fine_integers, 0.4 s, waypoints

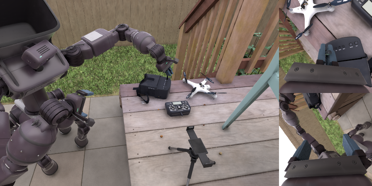R 665 -7 984, -22 83 -52, 0 -53 -85, 93. L 787 558 908, 44 31 -84, -15 -90 -41, 7. Camera 1159 -308 1483, -44 64 -63, 81 59 2
66459,-719,98422,-21203,-1318,2299,9335,78695,55803,90766,-26762,3367,-5872,712

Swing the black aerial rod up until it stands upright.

66542,-736,98388,-21207,-1308,2302,9334,78306,56237,90794,-27926,2479,-8605,6
